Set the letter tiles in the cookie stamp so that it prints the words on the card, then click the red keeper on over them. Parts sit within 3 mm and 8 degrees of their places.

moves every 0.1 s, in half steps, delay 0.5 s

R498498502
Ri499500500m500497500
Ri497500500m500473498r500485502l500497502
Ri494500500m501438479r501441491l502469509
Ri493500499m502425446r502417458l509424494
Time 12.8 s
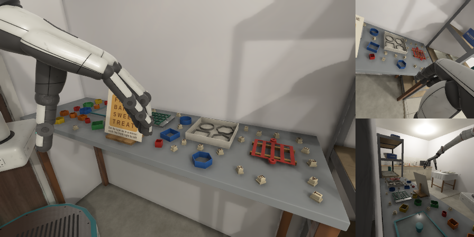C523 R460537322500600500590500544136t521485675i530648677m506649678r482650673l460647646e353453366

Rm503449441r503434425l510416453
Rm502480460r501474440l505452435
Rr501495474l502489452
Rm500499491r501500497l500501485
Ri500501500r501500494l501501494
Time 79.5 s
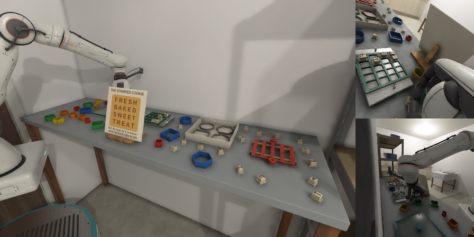C523 R438587466513599502513500401004t524547655i526583657m510563589r486560580l469559573e355487423

R500490496490424499500m500500503
R500496496492426497500r500500502l500500502
R498500498494428495500l500500501
R496502498494438495500
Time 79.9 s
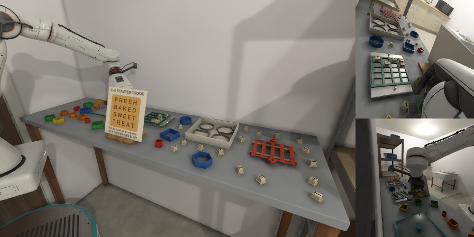C523 R438580465509600501552496415009t524545655i525588657m509561602r486557589l469556581e347481415

R498502496496450496500
R498504496498462498500m500501500
R498504498500474498500
R500504500500488498500
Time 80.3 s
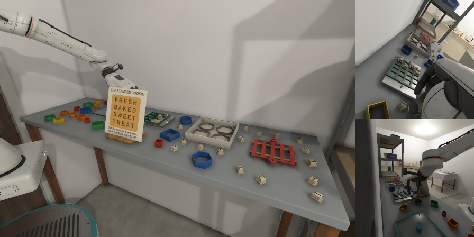C523 R439579464509600498590491458008t524546654i525588656m509561605r486557593l470556584e337476402

hold
hold
R498498498
R500500498
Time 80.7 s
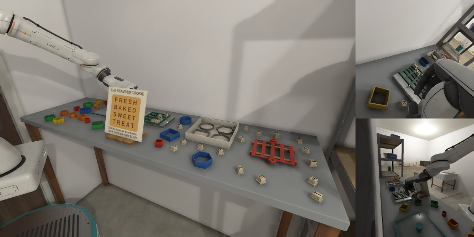C523 R438580464512599498599488492008t524546654i525588656m509561605r486557594l470556584e332475396

R504512500500502500500
R508526503500506500500
R506532503
R502530500
R500524498
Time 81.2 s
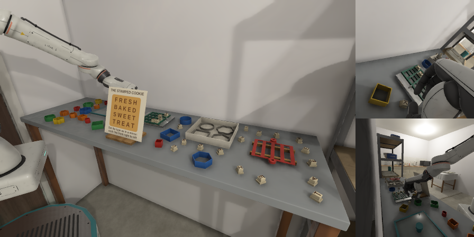C523 R438581464512599499599488495008t524546654i525588656m509562605r486557594l470556584e332475396

R500518498t500502500i500497500
R500508498t500504500i500495500
R498502498
Rt500503500i500495500
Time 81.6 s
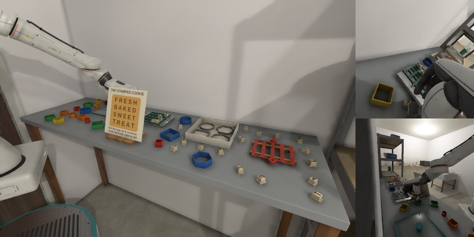C523 R440586465512599498599488492008t524546654i525588656m509562605r486557594l470556584e336476400

Rt500502500i500495500
Rt500502500i500495500
Rt500503501i501495500
Rt500504501i501494500
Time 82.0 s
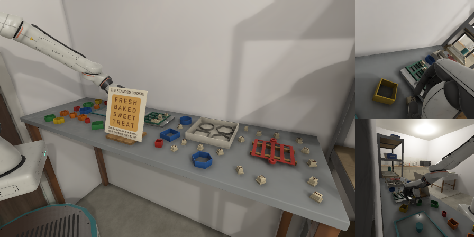C523 R440590465512599498599488492004t524548654i525585657m509562605r486557594l470556584e337476401

Rt501501499i501497498
Rt501504497i501495496m500500496r500500496l501500497
R500502498t501507495i501493494l501501496
Ri501493496m500500495r500500496
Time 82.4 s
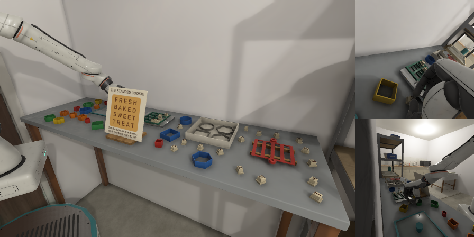C523 R440590465512599498599488492000t524551654i526580657m509562605r486557594l470556584e337476401

Rt501508496i502492496m500500495r500500496l501501496
Rr500500496
R500494500t501508497i501492496m500500496r500501496l500501497
R500476500m500500496r500501496l500501497
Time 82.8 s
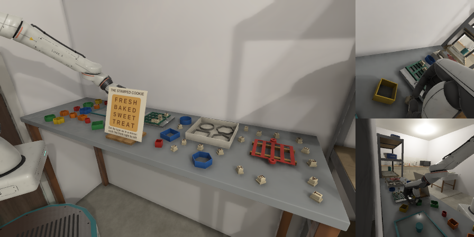C523 R440590465512599499599488492000t525551655i526579657m509562603r486557591l470556582e337476401

R506454497502502498500
R533444491505516494500m500500496r500501496l500501497
R565448488507530489500
R590466484507540485500m500501497r499501497l500501498
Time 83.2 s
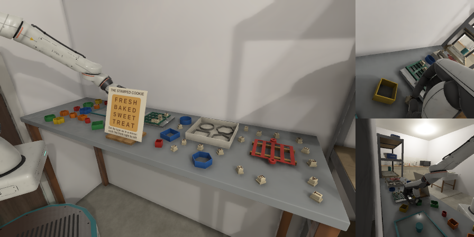C523 R440590465512599498599488492000t525551654i527579657m509562597r486557586l470557578e337476401

R598484482506542482500
R588500484504538482500m500502498r499502499
R571512486503534484500
R545520492501526486500
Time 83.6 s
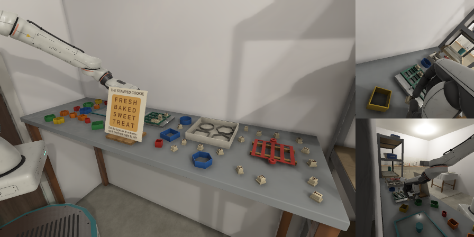C523 R445580464515599500598485484000t524551655i526579657m509562592r486559582l469559574e337476401

R524520496501518490500
R510514497
hold
hold
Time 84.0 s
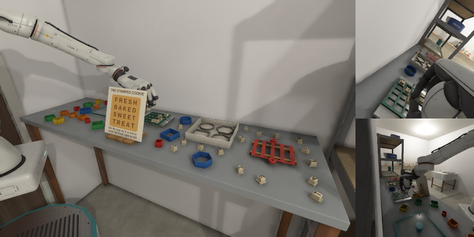C523 R465578461526597498587476456000t524551655i526579657m509564589r485560580l469559573e349481410

hold
R498506500500502498500
R496512500
R496514498
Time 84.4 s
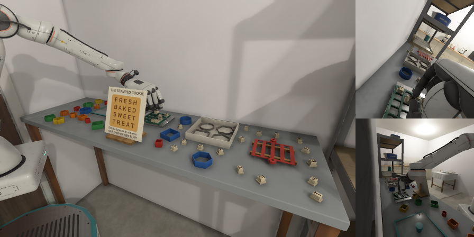C523 R470581460530595496580472447000t524551655i526579657m509564589r485560580l469559573e353483414

R498510498502500500500
R498508498
R498506498
R494504495
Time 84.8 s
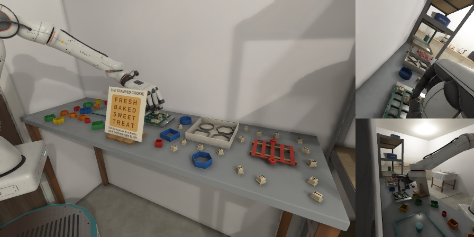C523 R470583460531595496579472446000t524551655i526579657m509564589r485560580l469559573e354483415

R492500495
R494500497
R498500498500500504500
R502500498497500512500
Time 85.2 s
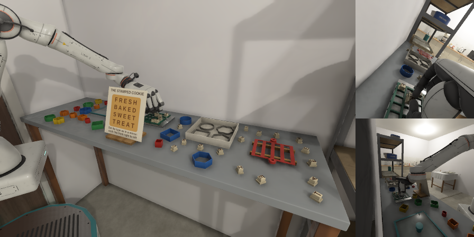C523 R470585460531595496579472446000t524551655i526579657m509564589r485560580l469559573e354484415

R506500501496500518500
R504500500499500514500
hold
hold
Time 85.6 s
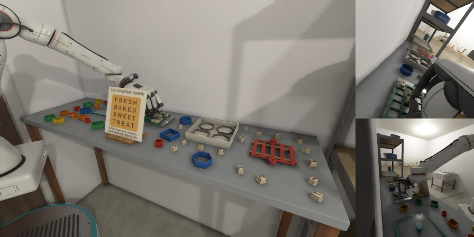C523 R469586460531595496579472446000t525551655i526579657m509564589r485560580l469559573e354484415

R500496498500498500500t500507497i501494498
R500498498t500502499i500498499
R498498498500498500500t500499500i500501500
R498494498i500500499
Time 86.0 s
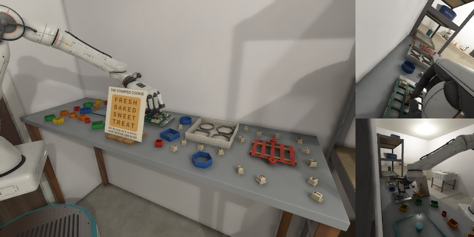C523 R469586460521598495582479446000t524551655i526579657m509564589r485560580l469559573e356485416

R498474498i500501500
R502452496500502500500t500496500i499506500m500499505r500499502l501498503
R517426491500500500500t500495500i499508500m500497510r501495505l501497504
R536412483500494502500m500497511r500498508l501496505
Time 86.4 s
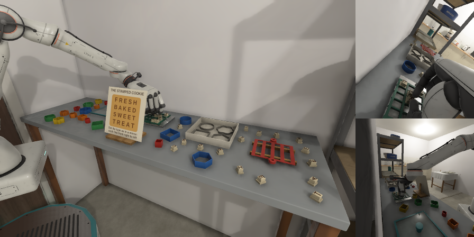C523 R469586460521598495582479447000t524551655i526579657m509564589r485560580l469559573e356485416

R552416460502490504500t500499500m500498506r500499505l501499507
R566428437501486506500m500499504r500499504l501500505
R568444416501484508500m500500503r500500503l500501504
R563454403501486508500m500500503r500500503l500500503
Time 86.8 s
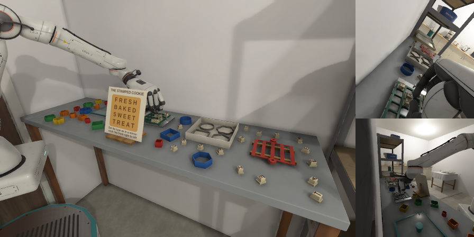C523 R469581460521598495582479447002t524549655i526582657m509564590r485560580l469559573e354484414

R553466394501488508500m500501503r500500503
R548476388501492506500r500500503
R538486387499496506500m499501502l501500501
R530490384499498506500
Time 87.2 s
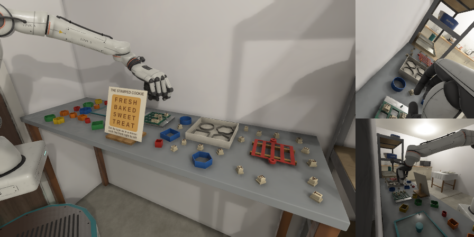C523 R482563450517598497587483454007t524546655i525588657m509560601r486556589l470556582e355482407

R523494380501502508500
R515498379501506508500
R502506380499508506500
R492514389499510506500
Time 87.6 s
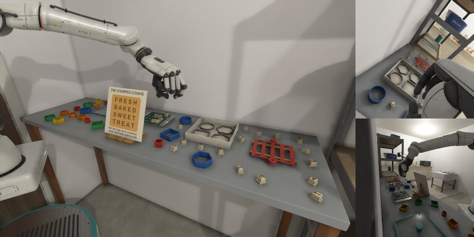C523 R493556427511599499592490462007t524546655i525588657m509561604r486556593l469556584e358482400

R482524408500510504500
R478534430500510504500
R482536456500508502500
R492532477
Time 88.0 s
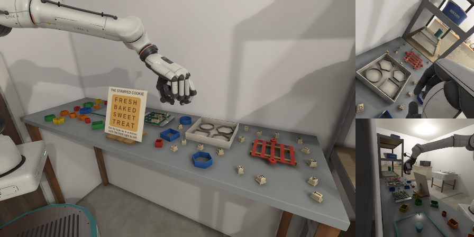C523 R497556401504600499592496460007t524546655i525588657m509561605r486557593l470556585e361482393

R497518494
R496506498
hold
hold
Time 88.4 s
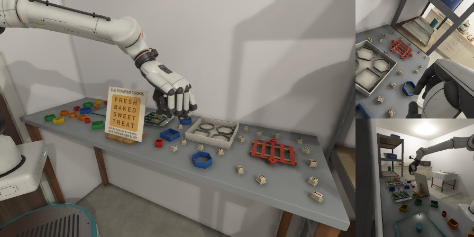C523 R494562383500600500589500454007t524546655i525588657m509561605r486557593l470556585e360481389

hold
hold
R498498502
hold
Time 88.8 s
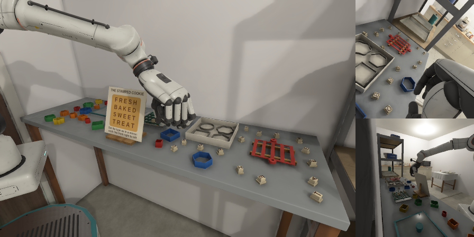C523 R493566381500600500588500453007t524546655i525588657m509561605r486557593l470556585e360481389

R498498502
hold
hold
hold
B500498501
